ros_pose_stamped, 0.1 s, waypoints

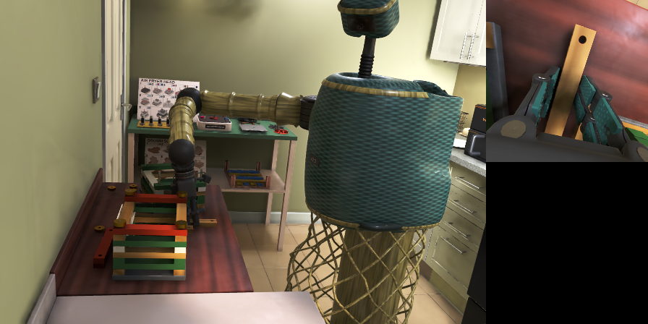R 590 -90 24, -17 4 -98, 22 98 1, 36. Base. Camera 990 1165 626, -40 -87 -29, -92 39 9
pose: {position: {x: 0.5901, y: -0.0900, z: 0.0236}, orientation: {x: -0.109, y: -0.990, z: -0.012, w: 0.088}}
gripper: {position: 0.0356}
base: {forward: 0.0000, left: 0.0000, turn_left: 0.000}

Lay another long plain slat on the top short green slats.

pose: {position: {x: 0.5896, y: -0.0903, z: 0.0241}, orientation: {x: -0.109, y: -0.990, z: -0.012, w: 0.088}}
gripper: {position: 0.0000}
